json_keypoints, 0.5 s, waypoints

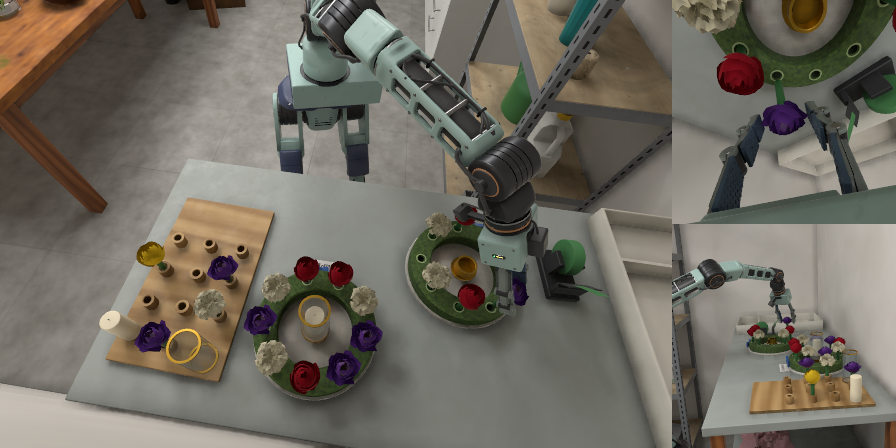R 770 247 146, 34 36 -87, -74 68 0, 61. Base. Camera 930 -136 716, -52 12 -85, 16 99 4
{"arm": {"points": [729.8, 203.0, 249.9, 800.2, 219.2, 145.8, 740.3, 274.2, 145.6]}, "base": [0.0, 0.0, 0.000]}

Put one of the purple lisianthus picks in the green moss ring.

{"arm": {"points": [728.7, 203.1, 212.7, 798.8, 219.0, 108.6, 740.3, 273.8, 108.4]}, "base": [-0.1, 0.2, 0.000]}
